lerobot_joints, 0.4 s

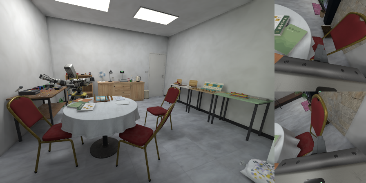R joints 128 47 -115 128 -128 69 91, 504 -160 199, 85 1 -53, 1 -100 0, 0. L joints 120 49 -107 128 -129 74 88, 503 161 198, 85 0 -53, 0 -100 -1, 0. Torso joints 230. Base. Camera 2125 1201 537, -98 2 -20, 2 100 3
{"right_j1.pos": 128.1, "right_j2.pos": 46.8, "right_j3.pos": -115.4, "right_j4.pos": 127.9, "right_j5.pos": -127.6, "right_j6.pos": 68.9, "right_j7.pos": 91.2, "right_grip.pos": 0, "left_j1.pos": 120.4, "left_j2.pos": 48.5, "left_j3.pos": -106.9, "left_j4.pos": 127.9, "left_j5.pos": -128.8, "left_j6.pos": 74.2, "left_j7.pos": 87.6, "left_grip.pos": 0, "t1.pos": 230.2, "forward.pos": 0.0, "left.pos": 0.0, "turn_left.pos": 0.0}

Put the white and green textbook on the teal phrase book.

{"right_j1.pos": 128.2, "right_j2.pos": 46.7, "right_j3.pos": -115.3, "right_j4.pos": 127.8, "right_j5.pos": -127.3, "right_j6.pos": 69.4, "right_j7.pos": 91.4, "right_grip.pos": 0, "left_j1.pos": 120.4, "left_j2.pos": 48.1, "left_j3.pos": -106.8, "left_j4.pos": 127.6, "left_j5.pos": -128.8, "left_j6.pos": 74.3, "left_j7.pos": 87.7, "left_grip.pos": 0, "t1.pos": 230.2, "forward.pos": 7.2, "left.pos": 0.0, "turn_left.pos": 3.0}
